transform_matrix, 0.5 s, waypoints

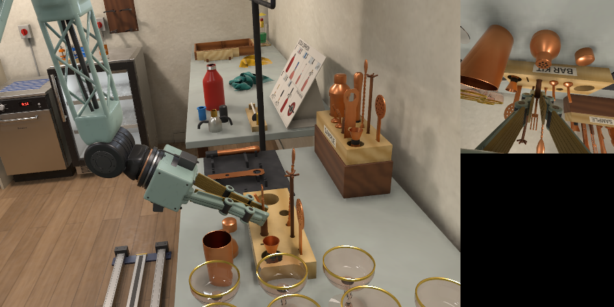R 681 -61 104, 59 -63 -51, 73 68 0, 14. Camera 123 -583 613, 62 66 -43, 69 -71 -8
matrix: -0.346 0.729 0.591 0.681 0.371 0.685 -0.627 -0.061 -0.862 0.003 -0.507 0.104; gripper: 0.014

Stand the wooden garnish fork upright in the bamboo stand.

matrix: -0.342 0.728 0.594 0.681 0.369 0.685 -0.628 -0.061 -0.864 0.005 -0.503 0.097; gripper: 0.000
